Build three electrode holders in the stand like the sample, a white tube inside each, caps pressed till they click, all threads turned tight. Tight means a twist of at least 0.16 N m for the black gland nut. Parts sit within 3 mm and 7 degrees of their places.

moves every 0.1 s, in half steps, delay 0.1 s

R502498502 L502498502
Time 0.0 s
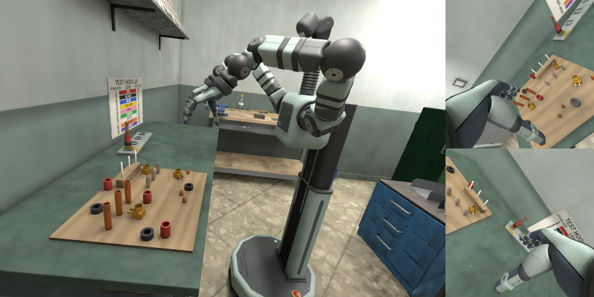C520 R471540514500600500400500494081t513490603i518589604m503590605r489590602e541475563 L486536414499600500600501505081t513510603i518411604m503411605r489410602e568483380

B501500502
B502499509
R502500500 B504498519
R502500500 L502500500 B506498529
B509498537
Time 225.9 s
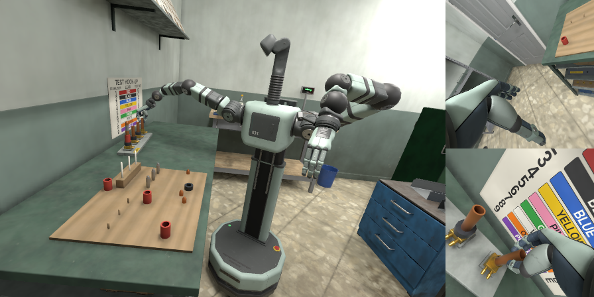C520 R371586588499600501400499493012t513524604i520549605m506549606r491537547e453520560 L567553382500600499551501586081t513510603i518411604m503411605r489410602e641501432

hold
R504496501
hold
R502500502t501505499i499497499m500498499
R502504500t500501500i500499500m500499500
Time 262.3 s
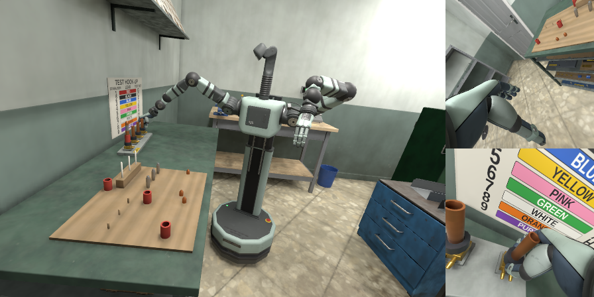C520 R372599588487595471410501544029t512518604i520559605m506560606r491535549e455508583 L582553448500600499541501591081t513510603i518411604m503411605r489410602e650501505

R508500497500614498500
R508500495500614498500
R506500496500602498500
R506500496500562500500
hold
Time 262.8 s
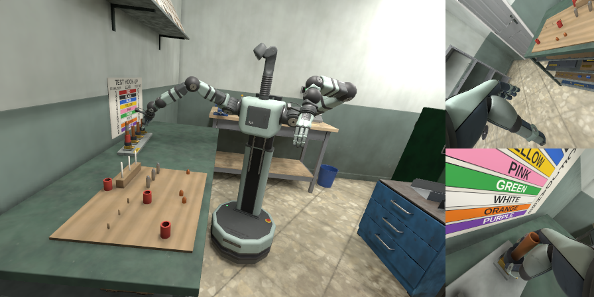C520 R372599588470595492477500597029t512518604i520559605m506560606r491535547e455517568 L582553448500600499542501591081t513510603i518411604m503411605r489410602e650501505

hold
hold
R504498500500498498500t501510498i499495499m499495498r500501500
R504496500500494500500t500502500i500499500m500499500r500501500
R504496500500482500500t500499500i500501500m500501500r500499500
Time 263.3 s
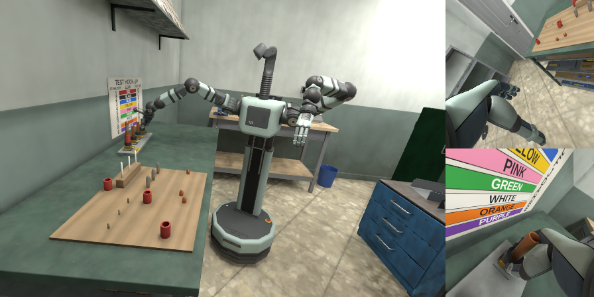C520 R372599588470595492473500596031t513517605i520560606m505561606r491536547e456517568 L582553448500600499542501591081t513510603i518411604m503411605r489410602e650501505

R504496502500464500500r500499500e508476505
R502496504500430500500t500499500m500501500
R500496504500398500500t500499500i500501500
R500498504500384502500t500496500i500503500m500504500
R498498504498382502500i500504500m500504500r500499503
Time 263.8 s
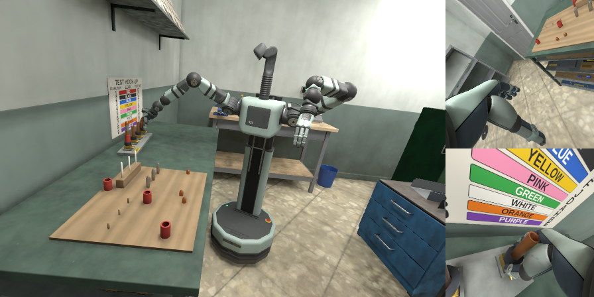C520 R372598588482595475419500559036t513515605i520563606m505564606r491535547e456508578 L582553448500600499542501591081t513510603i518411604m503411605r489410602e650501505

R496498504498380502500r500499505
R494498502500384502500t500499500r500499506
R498500502500398500500m500500499r500500505
R500500502500418500500e476572594
R500498500500428500500i500499500m500499500
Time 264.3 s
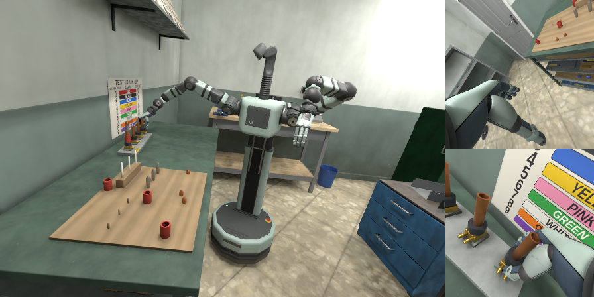C520 R372599588510595470405500468041t513513605i520566606m505566605r491534554e448520604 L582553448500600499542501591081t513510603i518411604m503411605r489410602e650501505

R502496502500446502500r500500501
R502496506500474502500
hold
hold
hold
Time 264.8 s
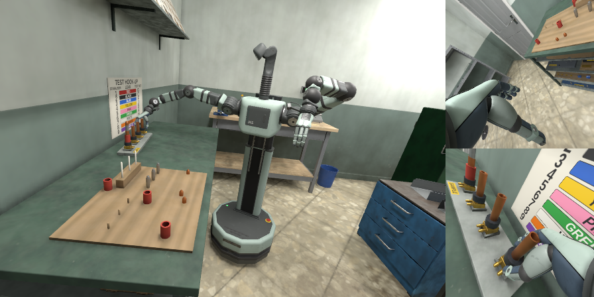C520 R372598588516595474416499445040t513513605i520565606m505566605r491534555e447531612 L582553448500600499542501591081t513510603i518411604m503411605r489410602e650501505

R502500498500486498500t500504500i500496500m500496500
R500500500500474498500t500505500i500494500m500495500
R499500506502474498500t500505500i500494500m500495500
R500496504500480500500t500505500i500494500m500494500
R504496502500492500500t500501499i499498499m500499499
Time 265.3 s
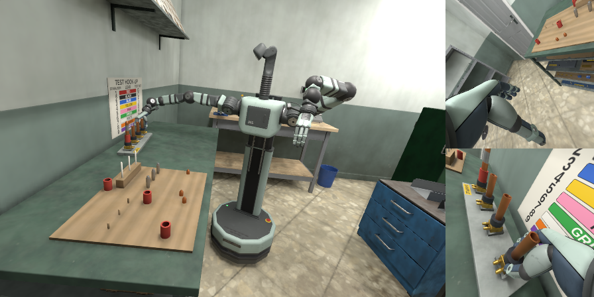C520 R371598588522595477427500432032t513516605i521560606m505561606r491534555e447542617 L582553448500600499542501591081t513510603i518411604m503411605r489410602e650501505

R506496500500506500500t500507499i499496499m500497499r500500499
R506498498500522500500t500513497i499493498m500495498r500500497e499464488
R506498500498534500500t501515497i499492498m500493498
R506496501498538500500t502512498i499494499m500495499
R504496504498540500500t502509498i499495499r500500498
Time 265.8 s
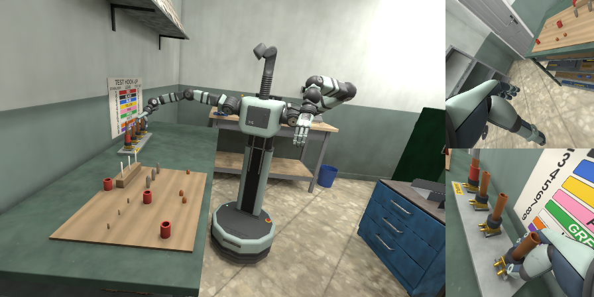C520 R371599588516595472413500451030t511518604i520559605m505561605r491534552e447531612 L582553448500600499541501591081t513510603i518411604m503411605r489410602e650501505

R504496502500542500500t503510498r500500498
R504496502500552500500t503509498r500500498
R504498502500572500500t503510498r500500498
R506500501500594500500
R510500501500606498500t502511498r500501498
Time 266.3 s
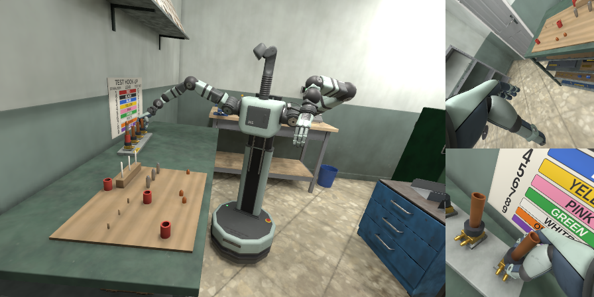C520 R371599588496595468401500513030t513517604i520559605m505560605r491534549e451512594 L582553448500600499541501591081t513510603i518411604m503411605r489410602e650501505

R510500499500610498500t502513498m500495498r500501498
R508500497500612498500t502513498i499493499
R508500497500614498500t502514497i499493498m500493497r500501499
R506500498500616500500r500501499
R506500496500604500500m499493498
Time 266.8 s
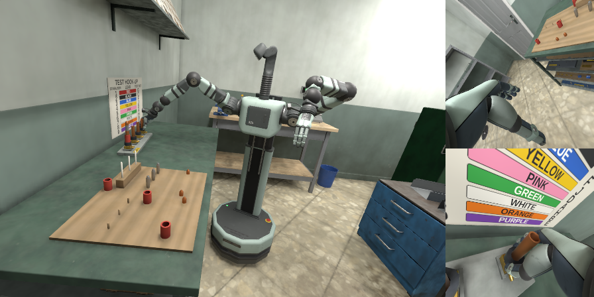C520 R372599588471595486459501591029t513518604i521559605m506560605r491536547e456512573 L582553448500600499541501591081t513510603i518411604m503411605r489410602e650501505

R506498496498566500500
hold
hold
R504498500500500498500t502511498m500494499
Rt502513497m500493498
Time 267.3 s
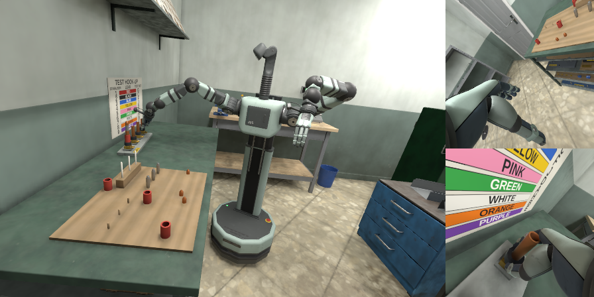C520 R372599588469595492477501597029t513518604i521559605m505561605r491536547e455517569 L582553448500600499542501591081t513510603i518411604m503411605r489410602e650501505

R504498500i498492499
Rt501509498i499494499m500495498
R506498500500496500500t500502500i500498500m500499500
R506496500500492500500t500499500i500500499m500501500
R506496500500480500500i500501500
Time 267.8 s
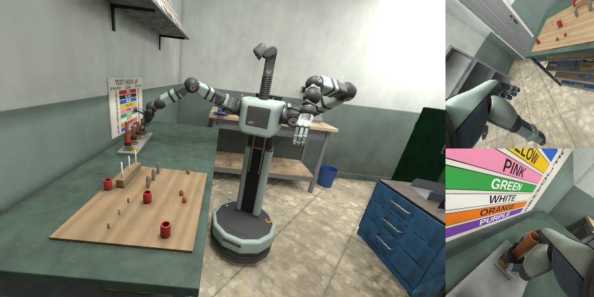C520 R372599588469595491474501597031t513517604i521561605m505562605r491536547e455517569 L582553448500600499542501591081t513510603i518411604m503411605r489410602e650501505

R504496502500462500500t500499500m500501500
R500494504500428500500t500499500i500501500m500501500
R498496506500398500500t500496500i500502500m500503500e503456558
R498498506500382502500i500503500m500503500
R498498504500380502500m500502500
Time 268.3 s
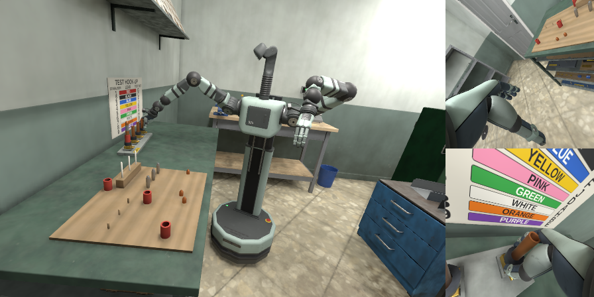C520 R372598588483595474418501557038t513514604i521564605m505565605r491536547e456507581 L582553448499600499541501591081t513510603i518411604m503411605r489410602e650501505

R496498504500380502500r500499503
R494498502498382502500i499501500r500498505
R496498502498402500500r500498506
R500498502500418500500r500499505e477578590
R502498500500428500500
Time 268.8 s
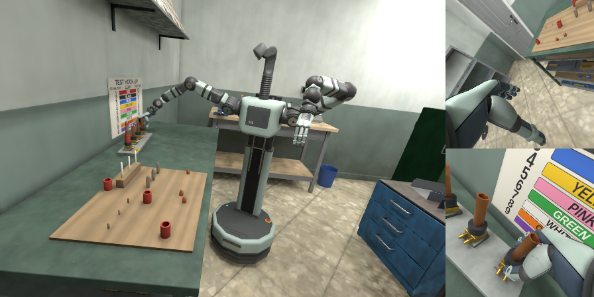C520 R372598587513595470408500460040t513513604i520565605m505566605r491534554e448521606 L582553448500600499542501591081t513510603i518411604m503411605r489410602e650501505

R502498502500450502500m501500500r500500502
R503498508
R504496502500496500500
hold
hold
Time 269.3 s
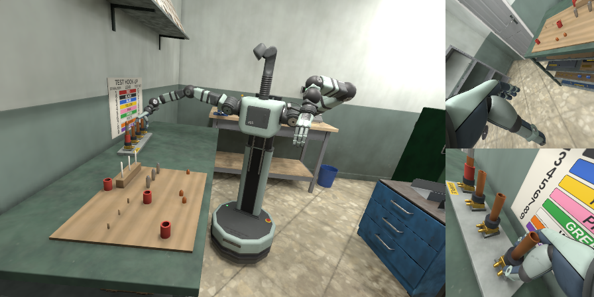C520 R372598588517595473416500446040t513513604i520565605m506566605r491534555e447531613 L582553448500600499541501591081t513510603i518411604m503411605r489410602e650501505

R500500500500484500500t500501500i500499500m500499500
R498500500500470498500t500504500i500496500m500496500e498564528
R499498506500472500500t500505500i500495500m500495500
R502494502498480500500t500505500i500495500m500495500
R504496500500494500500t500499500i500495500m500495500
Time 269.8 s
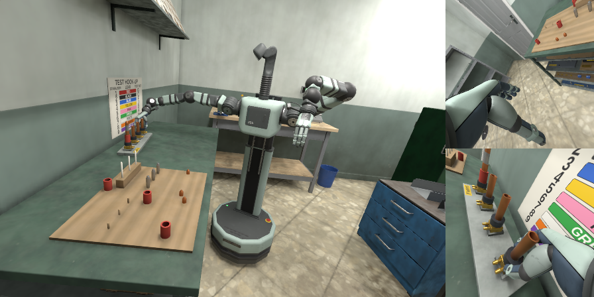C520 R371599588523595476428500431032t513516605i520561606m506561605r491534555e447541617 L582553448500600499542501591081t513510603i518411604m503411605r489410602e650501505

R506496500500508500500i500499500m500495500
R506498498500522500500t500504499i500498499m500499499
R508498499498534500500t500510499i499496499m500497499r500500499
R508496503498540500500t501516497i499493498m499495497r500500497
R506496503498540500500m499493498e504434452
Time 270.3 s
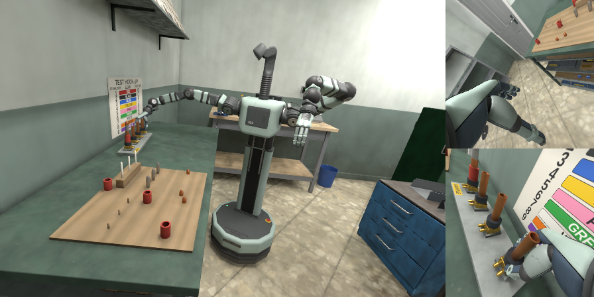C520 R372599588517594472414500448030t511517604i520559605m505560605r491534554e447530613 L582553448500600499541501591081t513510603i518411604m503411605r489410602e650501505

R504498502500542500500t503514497i499492498m499491497
R504498502500548500500r500500498e509444437
R504498502500570500500t503512498i499494499m500492498r500500498
R506500501500592498500t503514498i499493499r500500498
R508500499500606498500t503514497i499494499m500494498r500500498
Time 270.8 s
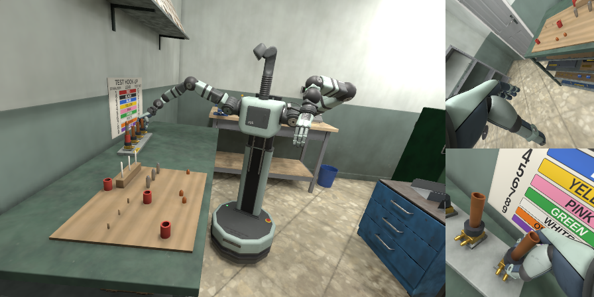C520 R371599588500594467400501503030t512517604i520559605m505559605r491534551e451513595 L582553448500600499541501591081t513510603i518411604m503411605r489410602e650501505

R510500499500614498500t503515497i499493499m500493498r500501498
R510500497500616498500r500501498
R508500495500618498500r500501498
R506500496500620498500t502514497i499492498
R505500494500614500500
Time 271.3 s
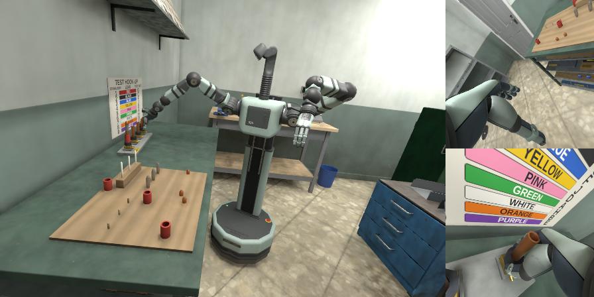C520 R372599588470594486461501592029t512517604i520559605m505559605r491535547e456512573 L582553448500600499542501591081t513510603i518411604m503411605r489410602e650501505

R506500496500578500500r500501499
hold
R504500498498506498500
hold
Rt502511498i499494499m500494498
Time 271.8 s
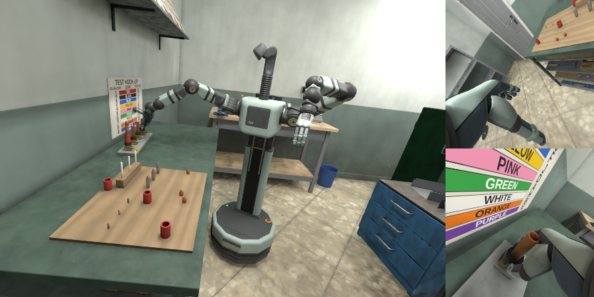C520 R372599588467594494484501599030t512517604i520559605m505559605r491536547e455520568 L582553448500600499542501591081t513510603i518411604m503411605r489410602e650501505

R502498500500498500500t501504499i500498499m500498499
R504496500500494500500t499500500i499500500m500501500
R504496500500484500500t500499500i500501500
R502496502500468500500
R502496502500442500500t500499500m500501500e510458521
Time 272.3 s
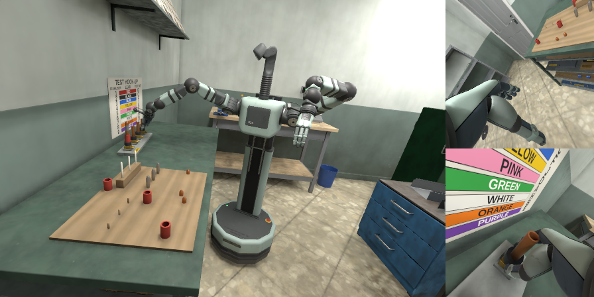C520 R372599588469594491472500596033t512516604i520562606m505561606r491536547e456516569 L582553448500600499542501591081t513510603i518411604m503411605r489410602e650501505

R500496504500416500500t500497500i500502500m500503500
R500498504500402500500t500495500i500504500m500505500
R500500506500400500500t500497500
R498498506500402500500i500502500m500502500
R496498504500400502500r500499502
